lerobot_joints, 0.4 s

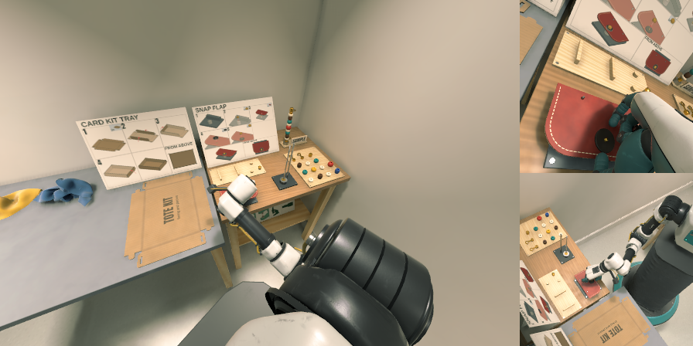R joints 3 13 115 -15 -87 45, 423 -358 829, 2 -2 -100, 71 -70 3, 24, tips 16 20 107, 16 73 108, 7 43 70, -10 41 61, -22 40 55. Torso joints 331. Base. Head -47 43. Camera 69 -64 1434, 46 -53 -71, -73 -68 3
{"j1.pos": 2.5, "j2.pos": 13.1, "j3.pos": 114.6, "j4.pos": -14.8, "j5.pos": -87.0, "j6.pos": 44.9, "grip.pos": 25, "thumb_x.pos": 16.3, "thumb_y.pos": 19.6, "thumb_z.pos": 106.7, "index_x.pos": 16.5, "index_y.pos": 73.2, "index_z.pos": 107.5, "middle_x.pos": 6.7, "middle_y.pos": 43.2, "middle_z.pos": 69.6, "ring_x.pos": -9.5, "ring_y.pos": 40.8, "ring_z.pos": 60.7, "little_x.pos": -21.8, "little_y.pos": 40.0, "little_z.pos": 54.6, "t1.pos": 331.0, "forward.pos": 0.0, "left.pos": 0.0, "turn_left.pos": 0.0, "pan.pos": -47.1, "tilt.pos": 43.1}

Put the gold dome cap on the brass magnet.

{"j1.pos": 4.1, "j2.pos": 15.3, "j3.pos": 116.5, "j4.pos": -12.6, "j5.pos": -90.2, "j6.pos": 44.5, "grip.pos": 24, "thumb_x.pos": 16.3, "thumb_y.pos": 20.6, "thumb_z.pos": 106.7, "index_x.pos": 16.5, "index_y.pos": 72.9, "index_z.pos": 107.9, "middle_x.pos": 5.7, "middle_y.pos": 43.1, "middle_z.pos": 73.6, "ring_x.pos": -9.5, "ring_y.pos": 40.7, "ring_z.pos": 63.7, "little_x.pos": -20.8, "little_y.pos": 38.1, "little_z.pos": 57.5, "t1.pos": 331.0, "forward.pos": 0.0, "left.pos": 0.0, "turn_left.pos": 0.0, "pan.pos": -47.1, "tilt.pos": 43.1}
